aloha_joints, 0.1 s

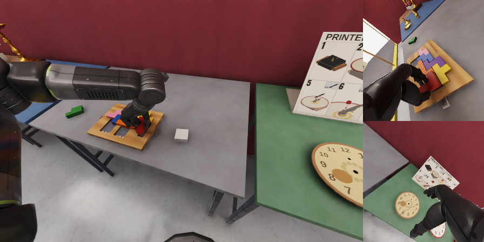R joints 31 113 32 115 -66 89 -145, 366 -345 1093, 0 0 -100, 100 0 0, 96, tips 15 -12 123, 21 106 124, 4 106 125, -13 107 122, -28 104 102. L joints 130 46 -119 112 83 -106 146, 486 306 813, -2 0 -100, -7 -100 0, 19, tips 15 -29 124, 24 -63 125, 6 -63 125, -10 -42 56, -22 -41 51. Torso joints 130. Base. Head 17 33. Camera 203 26 1200, 64 25 -73, 29 -95 -7
[2.266, 0.798, -2.081, 1.954, 1.452, -1.847, 2.544, 0.20, 0.015, -0.029, 0.124, 0.024, -0.063, 0.125, 0.006, -0.063, 0.125, -0.010, -0.042, 0.056, -0.022, -0.041, 0.051, 0.544, 1.980, 0.552, 2.007, -1.151, 1.555, -2.527, 1.00, 0.015, -0.012, 0.123, 0.021, 0.106, 0.124, 0.004, 0.106, 0.125, -0.013, 0.107, 0.122, -0.028, 0.104, 0.102, 0.130, 0.000, 0.000, 0.000, 0.302, 0.580]

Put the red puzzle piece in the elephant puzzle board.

[2.253, 0.797, -2.084, 1.951, 1.445, -1.839, 2.546, 0.05, 0.017, -0.045, 0.119, 0.023, -0.054, 0.122, 0.006, -0.054, 0.122, -0.011, -0.042, 0.056, -0.021, -0.041, 0.052, 0.544, 1.980, 0.552, 2.007, -1.151, 1.555, -2.527, 1.00, 0.015, -0.012, 0.123, 0.021, 0.106, 0.124, 0.004, 0.106, 0.125, -0.013, 0.107, 0.122, -0.028, 0.104, 0.102, 0.130, 0.000, 0.000, 0.000, 0.301, 0.580]
